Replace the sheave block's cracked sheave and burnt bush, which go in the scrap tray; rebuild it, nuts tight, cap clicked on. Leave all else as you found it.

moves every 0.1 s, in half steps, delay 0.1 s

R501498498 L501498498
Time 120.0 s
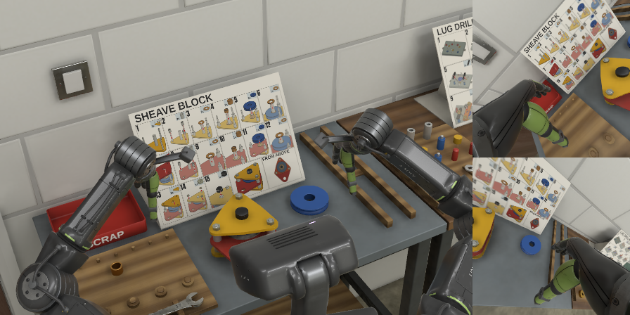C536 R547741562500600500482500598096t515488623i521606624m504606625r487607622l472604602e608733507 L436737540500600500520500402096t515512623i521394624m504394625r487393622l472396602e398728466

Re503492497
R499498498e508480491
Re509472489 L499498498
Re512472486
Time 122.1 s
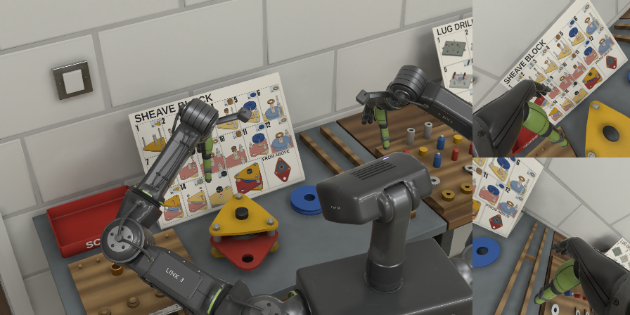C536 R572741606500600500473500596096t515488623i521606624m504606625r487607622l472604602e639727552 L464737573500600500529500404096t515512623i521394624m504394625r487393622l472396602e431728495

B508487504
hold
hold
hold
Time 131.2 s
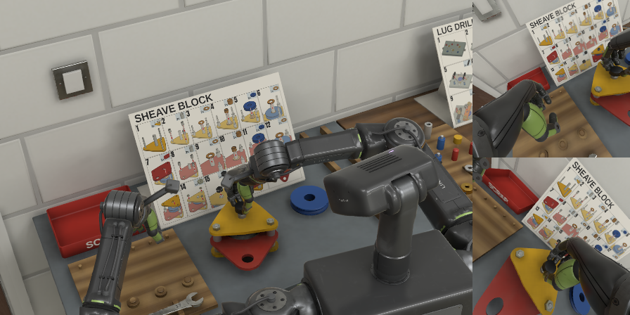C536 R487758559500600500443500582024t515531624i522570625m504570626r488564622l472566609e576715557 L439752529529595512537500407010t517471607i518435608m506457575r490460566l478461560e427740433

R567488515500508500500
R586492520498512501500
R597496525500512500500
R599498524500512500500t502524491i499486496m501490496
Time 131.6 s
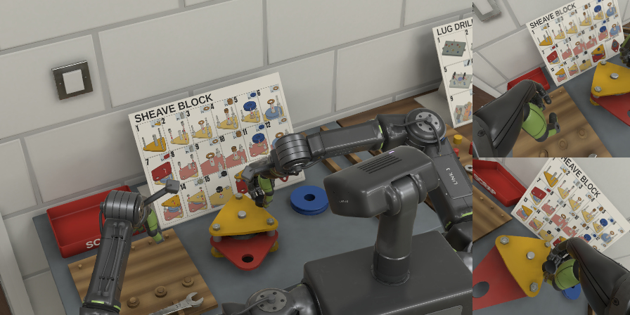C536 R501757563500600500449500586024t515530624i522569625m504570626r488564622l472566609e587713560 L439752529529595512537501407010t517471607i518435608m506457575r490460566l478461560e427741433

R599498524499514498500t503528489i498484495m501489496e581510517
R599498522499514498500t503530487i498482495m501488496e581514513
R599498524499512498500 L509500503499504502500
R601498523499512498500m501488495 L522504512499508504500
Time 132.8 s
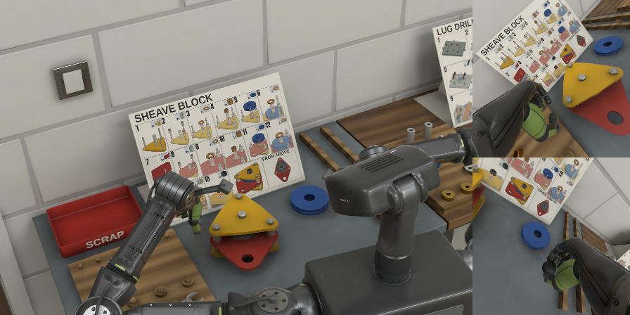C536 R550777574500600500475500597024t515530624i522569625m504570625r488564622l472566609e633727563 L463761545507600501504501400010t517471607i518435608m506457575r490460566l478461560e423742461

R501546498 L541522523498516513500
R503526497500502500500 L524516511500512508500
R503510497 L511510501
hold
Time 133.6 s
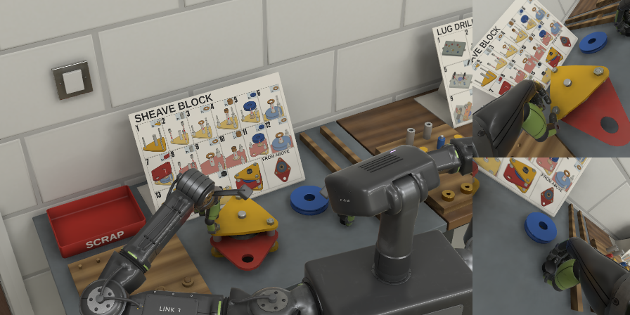C536 R550784574500600500477500597024t515530624i522568625m505570625r488564622l472566609e632731564 L469765549500600500495500400010t517471607i518435608m506457575r490460566l478461560e423743469

R501498498t500499500i500501500m500501500
Rt500498500i500502500m500502500r500503500l500503500
Rt500496500i500504500m500504500r500505500l500505500
Rt500488500i500509500m500510500r500514500l500513500
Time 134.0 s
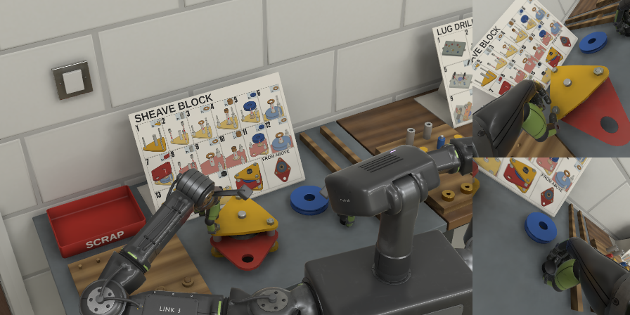C536 R550784574500600500477500597028t514527624i522571625m504572625r488565622l472567609e632731564 L469765549500600500495500400010t517471607i518435608m506457575r490460566l478461560e423743468

Rm500508500r500511500
Ri499504500m500502500l500508500
Ri499500500
hold
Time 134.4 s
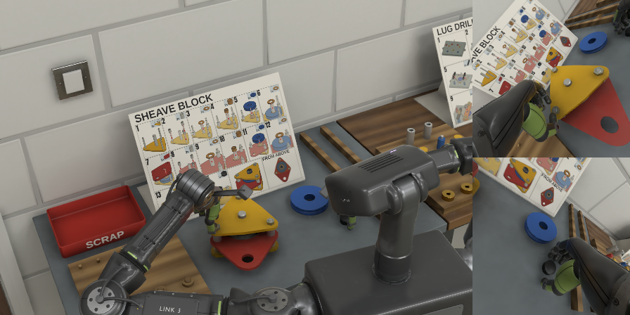C536 R550784574500600500477500597047t514516624i521578625m504579625r488577622l472579609e632731564 L469765549500600500495500400010t517471607i518435608m506457575r490460566l478461560e423743468

Rt501500500
R502488499
R502474499
R495456497
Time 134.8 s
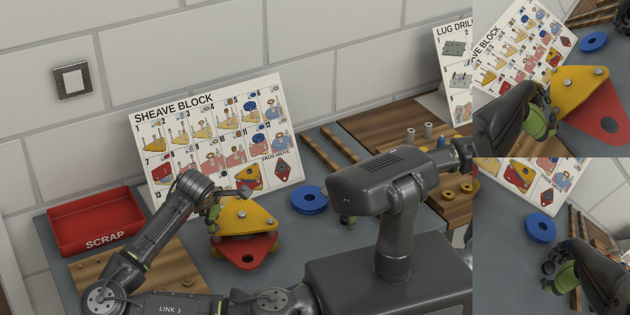C536 R550782574500600500477500597046t515516624i521578625m504577625r488577622l472580609e632730564 L469765549500600500495500400010t517471607i518435608m506457575r490460566l478461560e423743468

R484438495
R475428493
R472424492
R477436492e473456494
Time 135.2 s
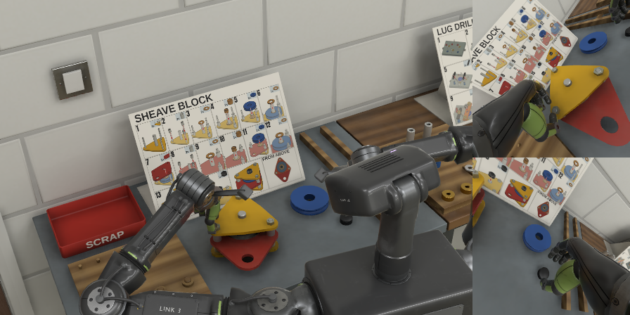C536 R546768573500600500477500597046t515516624i521578625m504577625r488577622l472580609e627722564 L469765549500600500495500400010t517471607i518435608m506457575r490460566l478461560e423743468

R484450495e481466493
R493470498
R499488498
hold
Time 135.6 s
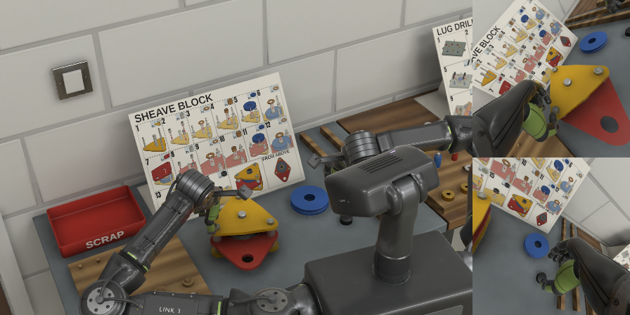C536 R543761573500600500477500597046t515516624i521578625m504577625r488577622l472580609e624718563 L469765549500600500495500400010t517471607i518435608m506457575r490460566l478461560e423744469

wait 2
Rt500499500i500502500m500499500
Rt500493501i499509501m500489495r500494498l501498500
Rt500482501i497519501m501472476r501476486l503482496
Rt500476500i495524499m501471461r502463462l507462479
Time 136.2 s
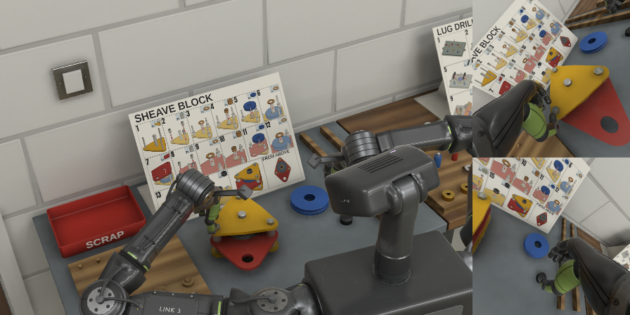C536 R543761573500600500477500597049t515512625i520583626m505570622r488574621l473578609e624718563 L469765549500600500495500400010t517471607i518435608m506457575r490460566l478461560e423744468

Rt500479498i496517497m499482461r502472453l506464461
Ri496512497m500491476r502487464l504479458
Ri498504499r501499481l501495474
Rm501499494
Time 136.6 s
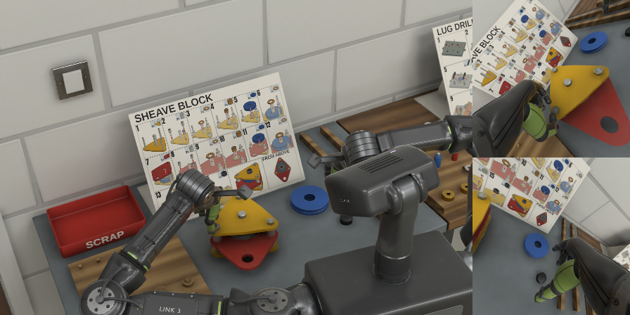C536 R543761573500600500477500597070t515489623i516604624m505545581r490540574l479538572e624718563 L469765549500600500495500400010t517471607i518435608m506457575r490460566l478461560e423744468

Rt500501500i499499500r500501496l500501495
R499488498499500502500t500511501i499489501
R493474496499498509500t500515501i499488501
R472470490496498516500t500513500i500488500
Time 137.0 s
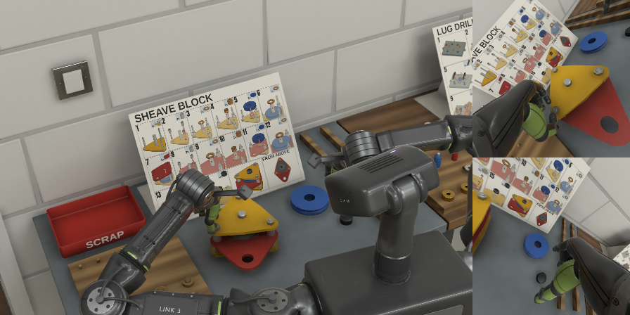C536 R543761573499600499478500597066t515491624i515601625m506544575r490540566l479539560e624718563 L469765549500600500495500400010t517471607i518435608m506457575r490460566l478461560e423744468

R444476482494498521500t500507501i500495501m500500499
R423486475493496525500t501520500i501481500m500500497r500500497l500501498
R415494474492496528500t500504500i500496500m500499500r499500500l500501500
R415498474492496530500t500510499i500489499m500500499r500500499l500500499
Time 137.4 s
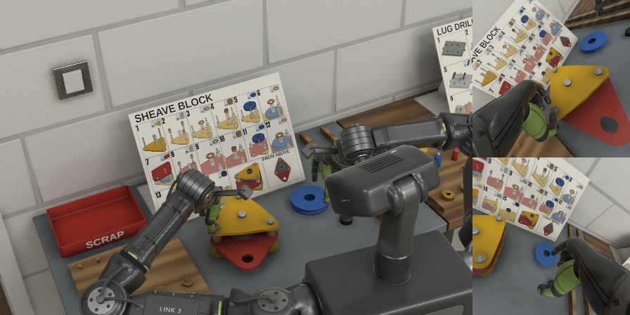C536 R531756569485599496475501597043t515507625i515587626m506544574r490540565l479539559e619718564 L469765549500600500495500400010t517471607i518435608m506457575r490460566l478461560e423744469

R415500474492496530500t499490499i499509498m500500501r500500502l500500501
R415500474492496530500t498492499m500500501
R415500474490496530500i500509499r500500501
R422506476492496530500
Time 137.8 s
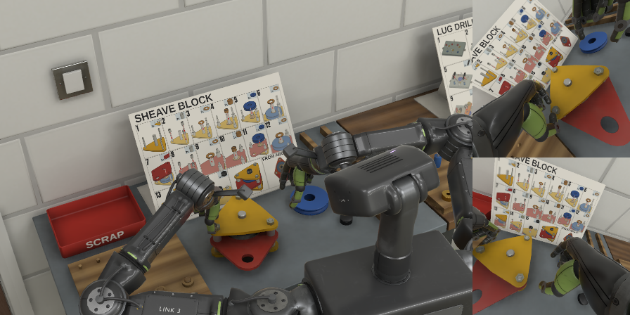C536 R509756563463592488472501596044t514506624i515587624m506543574r490540566l478539559e606723567 L469765549500600500495500400010t517471607i518435608m506457575r490460566l478461560e423744469

R433516479493496525500
R458522486495496518500
R483520493497498511500t501500500
R499514496500500506500
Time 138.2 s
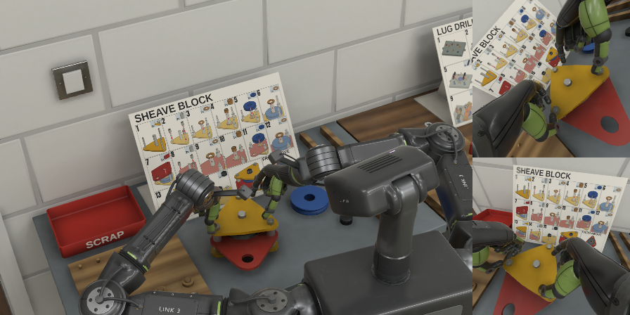C536 R496759560451585483469501595046t514505624i515589624m506543574r490540566l478539559e600729568 L469765549500600500495500400010t517471607i518435608m506457575r490460566l478461560e423744469

hold
hold
hold
hold
R502502499
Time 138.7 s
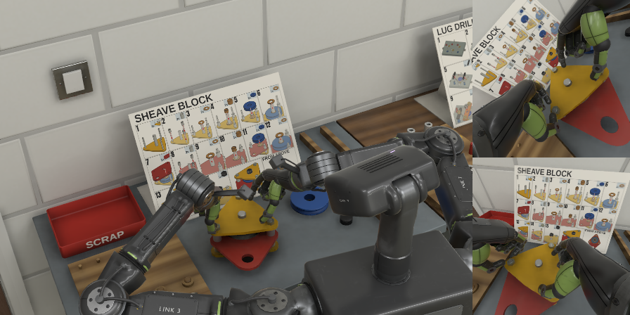C536 R495761560448584483469500595046t514505624i515589624m506543574r490540566l478539559e601731568 L469765549500600500495500400010t517471607i518435608m506457575r490460566l478461560e423744469

R502516499
R501528498
R503524497
R504516499t499500500
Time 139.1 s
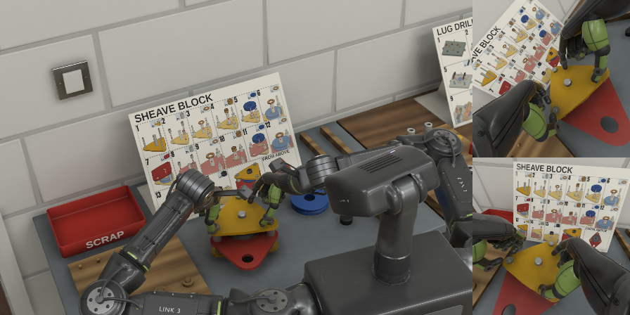C536 R495764560448584483469500595047t515504624i515589624m506543574r490540566l478539559e601733568 L469765549500600500495500400010t517471607i518435608m506457575r490460566l478461560e423744469

R501520498
R501524498t497500500
R501528498
R499530498i498500500
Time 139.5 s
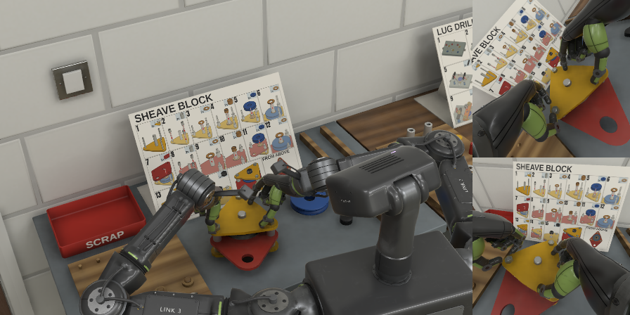C536 R495765560447583483469499595047t517504623i517589624m506543574r490540566l478539559e601734568 L469765549500600500495500400010t517471607i518435608m506457575r490460566l478461560e423744469

R499530496
Ri496500500
Ri496500499
Rt495499499
Rt494499499i495500499
R499532498 L500506500
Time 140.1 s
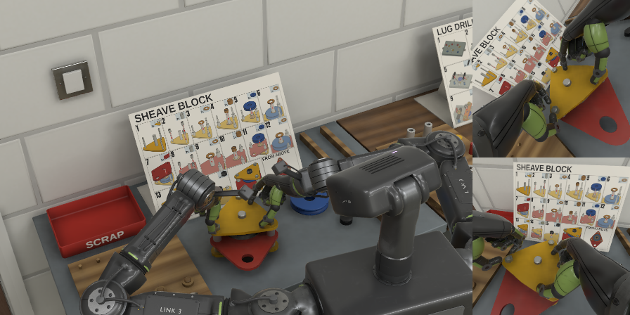C536 R495765560447583483468499595047t519504623i517590624m506543574r490540566l478539559e601734569 L469765549500600500495500400010t517471607i518435608m506457575r490460566l478461560e423744469

R499534498t492500500i495499500 L500512500
Rt493500500 L500516500
L502516501
Rt494499500 L517510501
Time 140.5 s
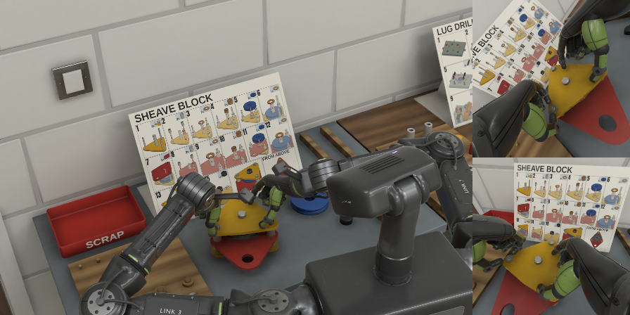C536 R495765560446583483468498595047t518504622i516590623m506543574r490540566l478539559e601734569 L469767548500600500495500400010t517471607i518435608m506457575r490460566l478461560e423744468

Ri495499501 L525504499
L503500491
Rt495500501i495499501 L475500487
Ri495499500 L456500501
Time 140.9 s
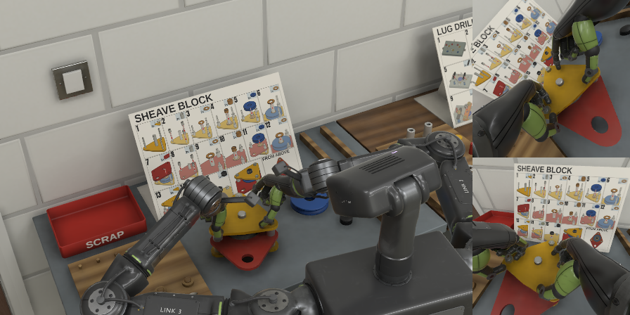C536 R495765560446583484468498595047t518503622i516589624m506543574r490540566l478539559e601734569 L472769547500600500495500400010t517471607i518435608m506457575r490460566l478461560e423745468

Rt495501501 L458500519i500504498
L492500530i500505498
L531500526i500501500
Ri495499499 L547500504
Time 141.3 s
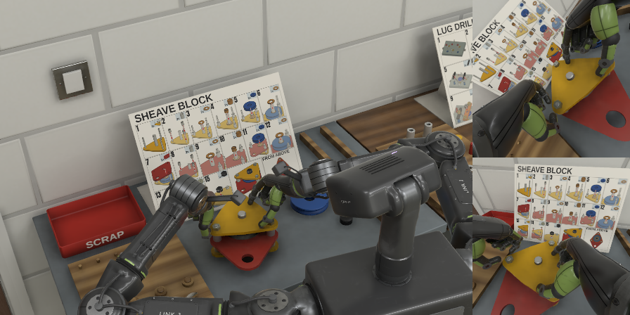C536 R495765560446583484468498595047t518504623i515589625m506543574r490540566l478539559e601734569 L467768550501600500495500400010t517472607i518435608m506457575r490460566l478461560e423745469

L541500483
L505502475
L467500481
R501536498 L452500500
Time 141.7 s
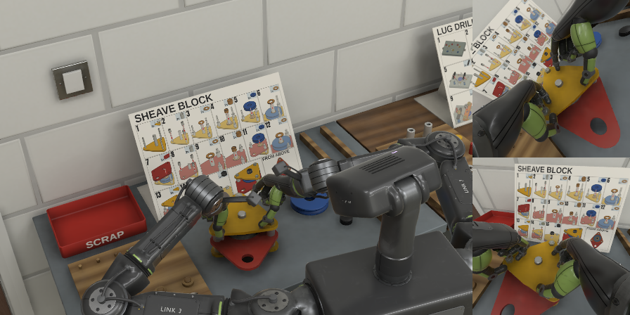C536 R495765560446583483468498595047t519504623i515589624m506543574r490540566l478539559e601734569 L472768547500600500495500400010t517471607i518435608m506457575r490460566l478461560e423745468

Rt495500501 L454502520
L492502530i500504498e500496519
L531500526i500501499
Rt495499500 L547498504
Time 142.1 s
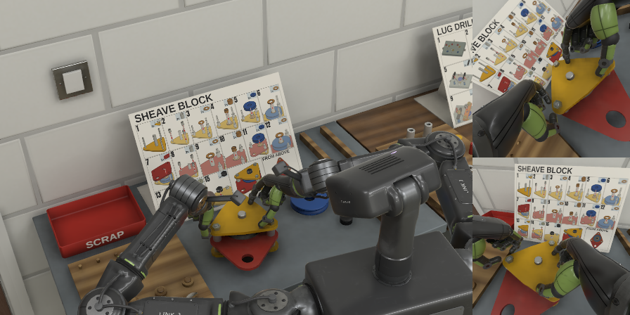C536 R495765560446583484468498595047t519504624i515590624m506543574r490540566l478539559e602734569 L467769550501600500495500400010t517471607i518435608m506457575r490460566l478461560e423744469

Rt492500500 L543500483
Ri496499500 L509500476t503498499
L471500480t501499499
L452500500
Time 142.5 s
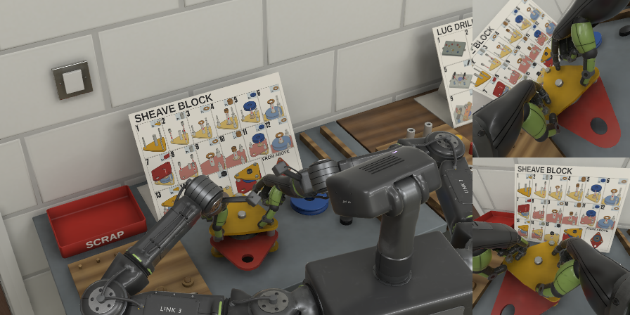C536 R495765560446583484468498595047t520504624i515590624m506543574r490540566l478539559e601734569 L472768547500600500495500400010t517471607i518435608m506457575r490460566l478461560e423744468

Rt492499499i496498500 L452504521
L492502530
L531500526
L547500504
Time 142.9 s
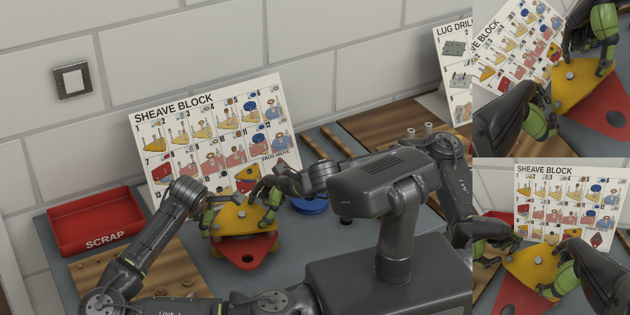C536 R495765560446583484468497595047t520504624i515590624m506543574r490540566l478539559e601734569 L466769549501600500495500400010t518471606i518435608m506457575r490460566l478461560e423745467

L543500485
L508500479
Rt492499500i496498501 L469500480
L452500500
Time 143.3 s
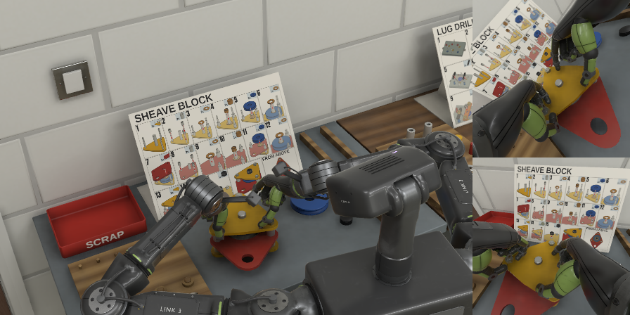C536 R495765560446583484468497595048t520504623i515590624m506543574r490540566l478539559e601734569 L472768547500600500495500400010t518471606i518435608m506457575r490460566l478461560e423745468

Rt491499500 L454502520
Ri496498500 L494502529
L533500525
Rt492499500 L547500504
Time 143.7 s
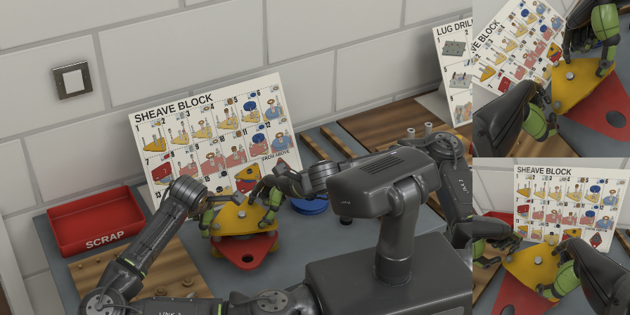C536 R495765560446583485469497595047t520504624i515589625m506543574r490540566l478539559e601734569 L466768549501600500495500400010t518471606i518435608m506457575r490460566l478461560e423745467

L543500485t502499500
L508500477
Ri497498499 L469498480
Rt492499500 L453500502
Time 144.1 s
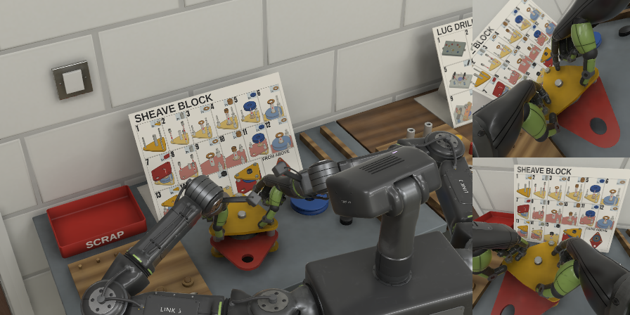C536 R495765560446583485469497595047t520504624i515589624m506543574r490540566l478539559e601734569 L472768547500600500495500400010t517471606i518435608m506457575r490460566l478461560e423745468

L452502521
L492502528e502496520
Rt492499500 L533500525
L549498504
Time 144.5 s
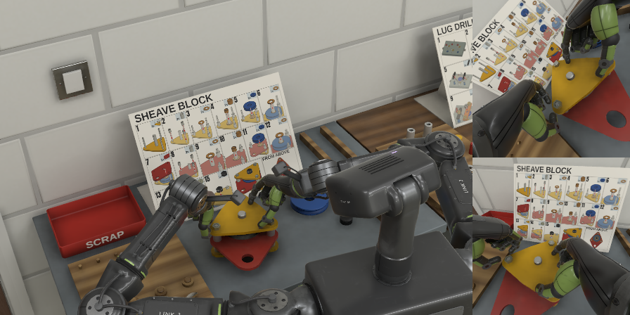C536 R495765560446583484469498595048t520503624i515589623m506543574r490540566l478539559e601734569 L466768549501600500495500400010t517471607i518435608m506457575r490460566l478461560e423745466

L543500483
Ri496498501 L508500477t503498498
L469498480t501500499
L452498500
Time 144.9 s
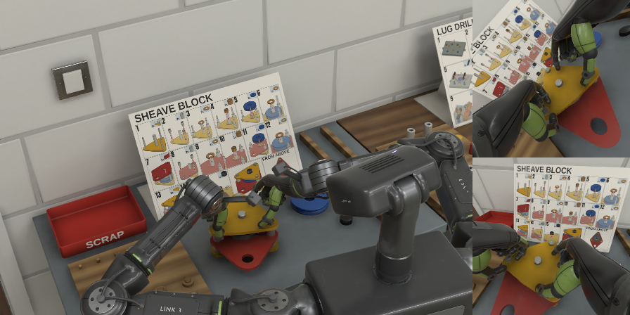C536 R495765560446583484468498595048t520503624i515589624m506543574r490540566l478539559e601734569 L472768547500600500495500400010t517471607i518435608m506457575r490460566l478461560e423744468

L454502520
L492502530
L533502525
Rt492499500 L549500504
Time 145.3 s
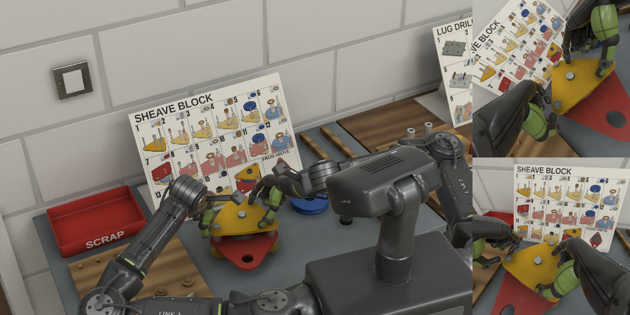C536 R495765560446583485469497595047t520503624i515589624m506543574r490540566l478539559e601734569 L467768550501600500495500400010t518472606i518435608m506457575r490460566l478461560e423745469

Ri496499500 L543500485t502499500
L508500477
L469500480
L452500500
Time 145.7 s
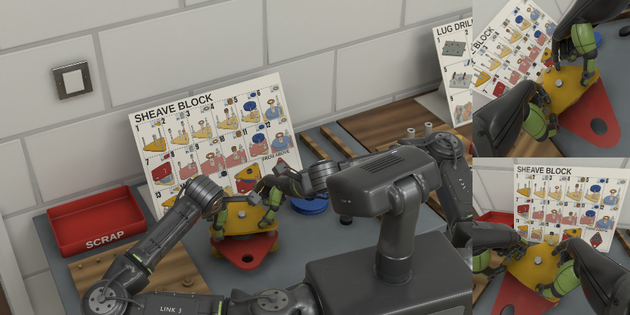C536 R495765560446583485469497595047t520504624i515589624m506543574r490540566l478539559e601734569 L472768547500600500495500400011t517472606i518435608m506457575r490460566l478461560e423745468

L451502517
L490500516
L525500507
Ri496499499 L528500504
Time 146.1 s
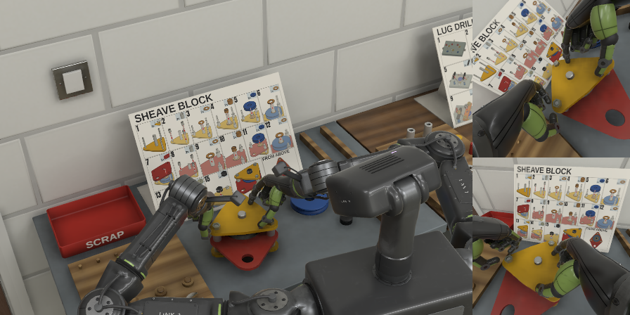C536 R495765560446583485469497595047t520504624i515589624m506543574r490540566l478539559e601734569 L467768548501600500495500400010t518472607i518435608m506457575r490460566l478461560e423745467

hold
hold
hold
hold
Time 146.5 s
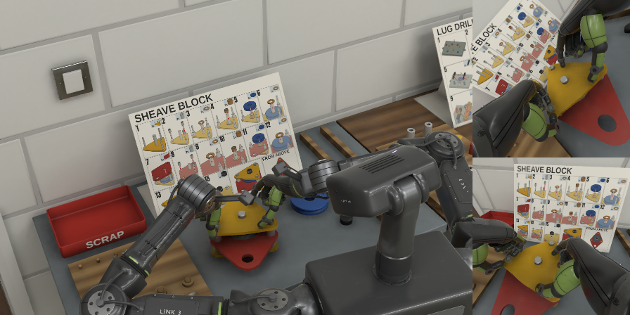C536 R495765560446583484468498595047t520504624i515589623m506543574r490540566l478539559e601734569 L469768548500600500495500400010t518472607i518435608m506457575r490460566l478461560e423745468

Rt493500499
hold
Rt492500499 L499500504
Ri496498501 L497502505
Rt495500500
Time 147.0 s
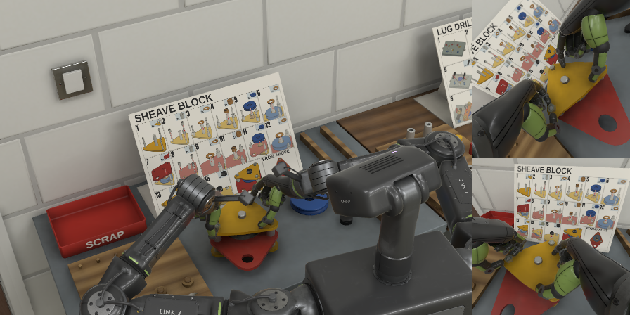C536 R495765560446583484468497595048t520503623i515590623m506543574r490540566l478539559e601734569 L469768548500600500495500400010t518472607i518435608m506457575r490460566l478461560e423745468

L499500504
hold
hold
Rt495500501 L517500501
L529500499e500492513
